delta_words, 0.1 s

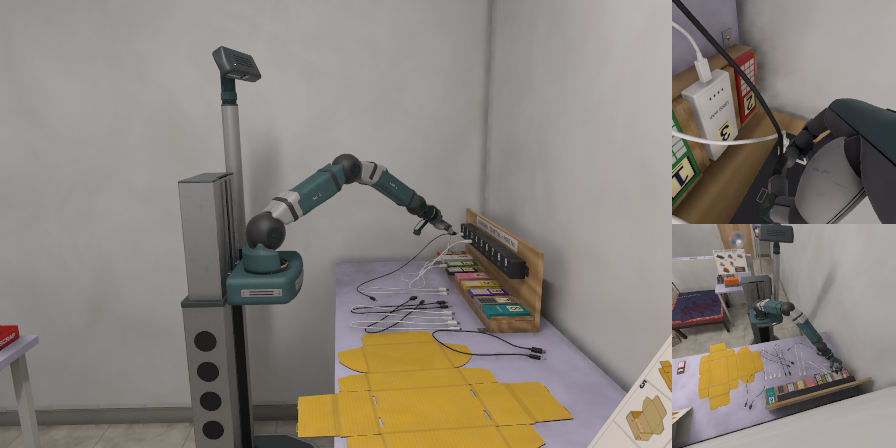R 458 415 1769, 82 56 -9, 8 5 100, 5, tips 18 32 107, 18 60 108, 6 45 62. Base. Camera 580, -1 20 98, 100 3 0

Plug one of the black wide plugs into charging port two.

R right 16 down 16 cw 1 close 5t501509494i502490495m500499500 B500500500
